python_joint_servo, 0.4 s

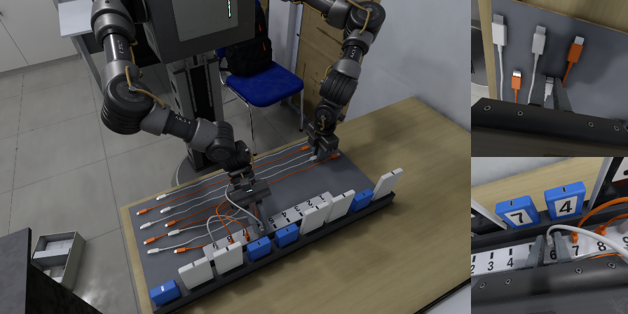R joints 78 16 -116 82 -34 -52 -34, 689 -137 816, 76 -4 -65, -6 -100 0, 20. L joints 78 23 -106 84 -69 -9 57, 529 197 772, -1 0 -100, 100 -6 -1, 15. Torso joints 744. Base. Camera 1014 -352 1529, -61 29 -74, 47 88 -5
right.servo_j([1.367, 0.284, -2.027, 1.434, -0.586, -0.915, -0.600])
right.gripper.move(0.020)
left.servo_j([1.360, 0.403, -1.848, 1.463, -1.196, -0.150, 1.000])
left.gripper.move(0.015)
torso.move(0.744)
base.move(0.000, 0.000, 0.000)

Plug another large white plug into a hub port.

right.servo_j([1.361, 0.332, -1.876, 1.637, -0.837, -1.012, -0.414])
left.servo_j([1.358, 0.403, -1.850, 1.459, -1.194, -0.151, 0.997])
left.gripper.move(0.000)
